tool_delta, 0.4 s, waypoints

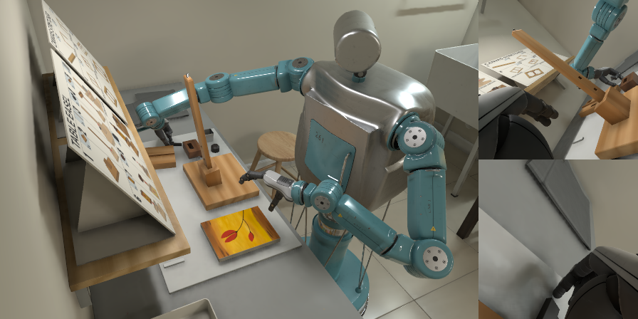R -243 871 1266, 35 94 2, -4 0 100, 22, tips 15 21 124, 15 73 125, 6 43 74. L 92 736 821, -50 82 28, 71 57 -41, 96, tips 15 12 123, 21 -106 124, 4 -106 125. Camera 895, 3 60 80, 100 -5 0

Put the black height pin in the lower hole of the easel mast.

R500500503500500500480t501506500i500494500m500500500 L500500500
